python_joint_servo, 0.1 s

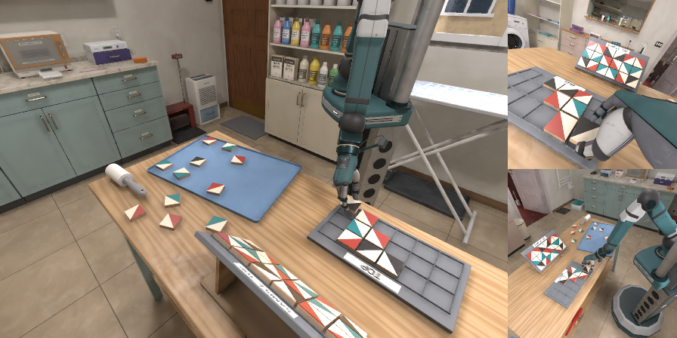R joints -65 37 123 -23 36, 257 499 53, -24 31 -92, 79 61 0, 28, tips 15 17 124, 15 75 125, 6 45 63. Torso joints 630. Base. Camera 615 986 554, -12 -81 -58, -99 15 -1
arm.servo_j([-1.135, 0.652, 2.146, -0.403, 0.620])
arm.gripper.move(0.028)
arm.move_thumb(0.015, 0.017, 0.124)
arm.move_index(0.015, 0.075, 0.125)
arm.move_middle(0.006, 0.045, 0.063)
torso.move(0.630)
base.move(0.000, 0.000, 0.000)

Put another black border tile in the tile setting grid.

arm.servo_j([-1.134, 0.659, 2.150, -0.420, 0.657])
arm.gripper.move(0.013)
arm.move_thumb(0.016, 0.029, 0.123)
arm.move_index(0.016, 0.063, 0.124)
arm.move_middle(0.006, 0.044, 0.063)
